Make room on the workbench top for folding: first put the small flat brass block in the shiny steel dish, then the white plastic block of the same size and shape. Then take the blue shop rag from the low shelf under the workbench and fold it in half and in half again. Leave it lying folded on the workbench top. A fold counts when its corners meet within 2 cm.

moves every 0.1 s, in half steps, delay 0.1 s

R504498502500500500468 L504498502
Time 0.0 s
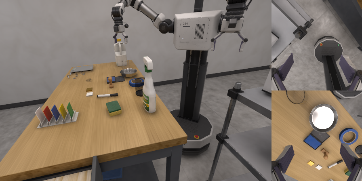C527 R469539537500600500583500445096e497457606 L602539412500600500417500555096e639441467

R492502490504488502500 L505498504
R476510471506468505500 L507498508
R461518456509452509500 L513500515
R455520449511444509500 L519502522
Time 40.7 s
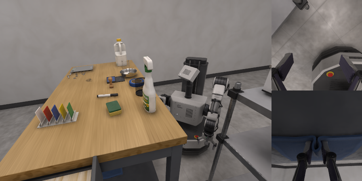C527 R447775452443582495508500400018e514684507 L620726439500600500417500555096e651615485

R499502502500500500505
R500502500500500500509
hold
hold
hold
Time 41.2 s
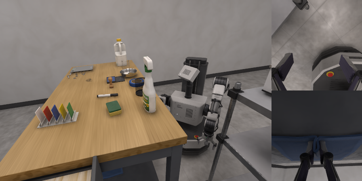C527 R447775452443582495508500400011e514684507 L620726439500600500417500555096e651615485

hold
R501502503
hold
hold
R500496504
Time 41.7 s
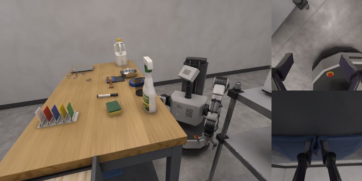C527 R447775452443582495508500400020e514684507 L620726439500600500417500555096e651615485

R498492508
hold
hold
hold
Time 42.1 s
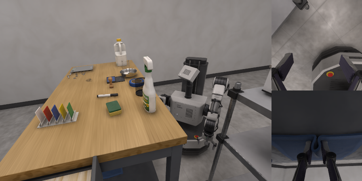C527 R447775453443582495508500400020e514683507 L620726439500600500417500555096e651615485

R500496500498500499540
R500496500498500499540
R500498500500500500540
R502498501500500500536
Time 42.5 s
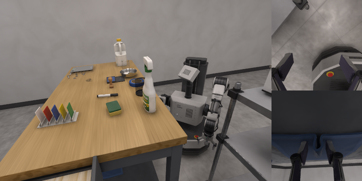C527 R447774453443582495508499400061e514682508 L620726439500600500417500555096e651615485

hold
hold
hold
R500504500
R500508500
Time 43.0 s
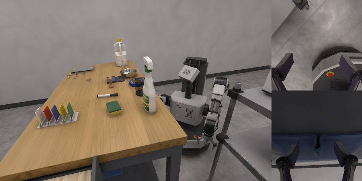C527 R447775453443582495508499400076e514683508 L620726439500600500417500555096e651615485

R499512502
R501510503
R502510501
R502510501
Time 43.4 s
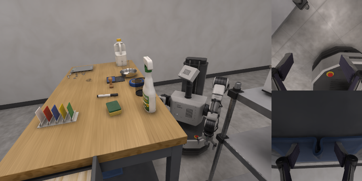C527 R447777453443582495508499400076e513684507 L620726439500600500417500555096e651615485

R500498500
hold
hold
hold
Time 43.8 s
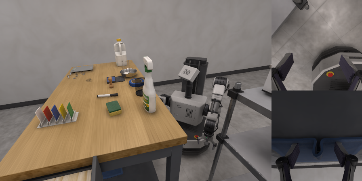C527 R447777453443582495508499400076e513684507 L620726439500600500417500555096e651615485

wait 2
R502500501500500500490
R502500501500500500490
R502500501500500500490
R499504502500500500490
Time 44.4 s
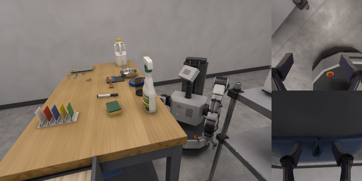C527 R447776453443582495508500400066e514684507 L620726439500600500417500555096e651615485

R499502502500500500490
R501504503500500500490
R501504503500500500490
R501506503501500498490
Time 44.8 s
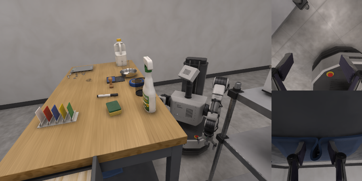C527 R447776453443582495508500400048e514684507 L620726439500600500417500555096e651615485

R499504502501500498490
R499504502500500500490
R499504502500500500490
R501504503500500500490
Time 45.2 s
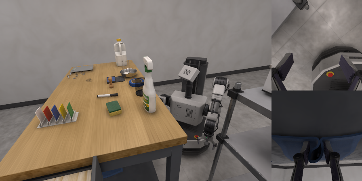C527 R447775453443582495508500400029e514684507 L620726439500600500417500555096e651615485

R501504503501500498490
R501502503500500500490
R501502503500500500490
R501502503500500500494
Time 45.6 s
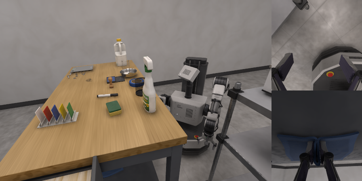C527 R447775453443582495508500400010e514683507 L620726439500600500417500555096e651615485

R500502500501502498495
hold
R502502501500500500500
R501502503
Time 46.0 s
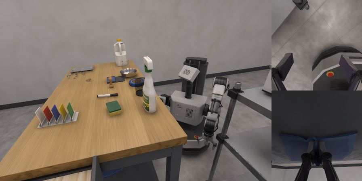C527 R447775453443582496508500400006e514684507 L620726439500600500417500555096e651615485

hold
hold
R513478506503502495500
R528456511506504487500
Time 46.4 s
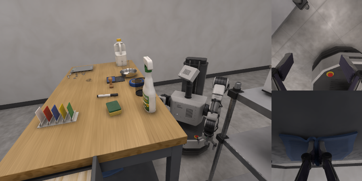C527 R447775453444583496508500400006e514683507 L620726439500600500417500555096e651615485

R558440522513510473500
R584444532518516460500
R607450536522518448500
R616454536520518443500
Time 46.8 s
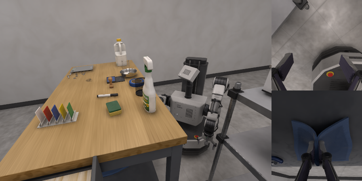C527 R462764458464593508500509400006e518671509 L620726439500600500417500555096e651615485

R616460531517516440500
R614466530512514435500
R614472526509510434500
R616476525506510434500
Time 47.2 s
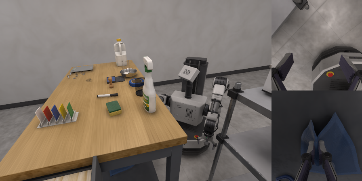C527 R484758463504598518497518402006e519665511 L620726439500600500417500555096e651615485

R621476520503508437500
R623476519502508439500
R625478516504506444500
R626478514502506453500
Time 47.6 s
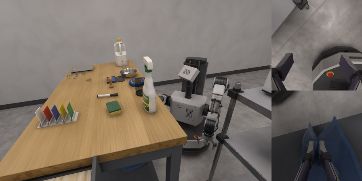C527 R504754466537591517499519402006e520662512 L620726439500600500417500555096e651615485

R626478514502508463500
R622474517502512472500
R617468523499516482500
R612460534497524488500
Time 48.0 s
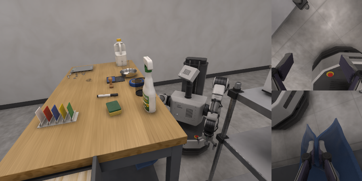C527 R527751469557581515498520402006e527656511 L620726439500600500417500555096e651615485

R602450547493532492500
R590444557491540496500
R576438568488546501500
R564434576488550503500
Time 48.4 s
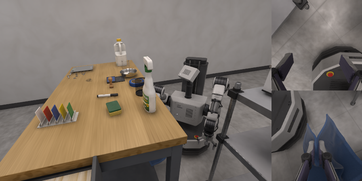C527 R548740479560580495473514405006e545635521 L620726439500600500417500555096e651615485

R552432583484552506500
R543432584483550508500
R531442576482544509500
R522454558484532510500
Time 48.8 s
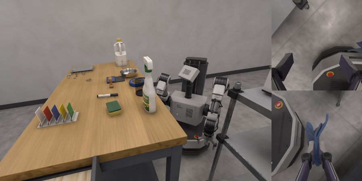C527 R557728494549581467443501418006e561618542 L620726439500600500417500555096e651615485

R512474536490518507500
hold
hold
hold
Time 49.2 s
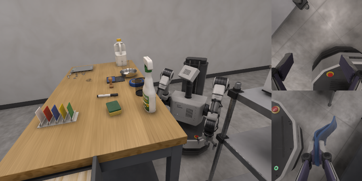C527 R558725499544580460437496423006e566615549 L620726439500600500417500555096e651615485

hold
hold
R500498500500502500500
hold
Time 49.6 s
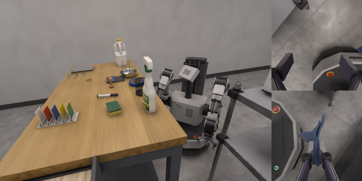C527 R558725499544580460437497423006e566615549 L620726439500600500417500555096e651615485

hold
R499494502 L500494500
R499488502e498488499 L500486500e499490497
R500480500e497480497 L499478502e499480497
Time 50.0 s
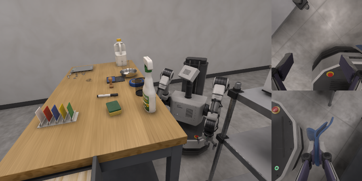C527 R558724499544580460436497423006e567615549 L620725439500600500417500555096e651615485

R502472501e499472493 L499472502e497472497
R502466501e500466496 L501468503e497468497
R499458502e499460497 L502458501e499460497
R499452502e498456499 L502452501e501456498
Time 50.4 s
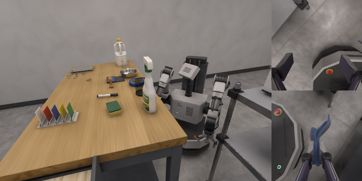C527 R558717499544580460436497423006e567608549 L620719439500600500417500555096e651608485

R499446502e500452504 L500446500e502452501
R500440500e505450509 L500440500e502452505
R500446500e503454503 L500446500e501454503
R502454501e499456497 L499452502e498456499
